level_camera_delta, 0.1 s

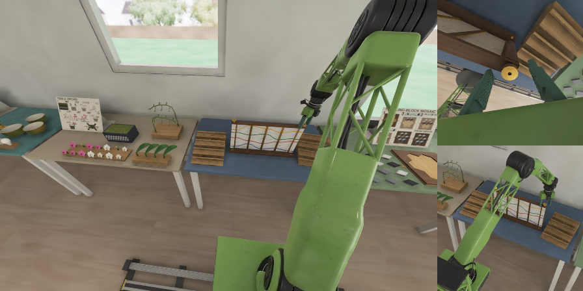R 560 575 782, 0 100 0, 85 0 53, 69. Base. Camera 1588, 0 70 72, 100 0 0

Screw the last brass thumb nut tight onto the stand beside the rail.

R500497500500500500501 B500500500
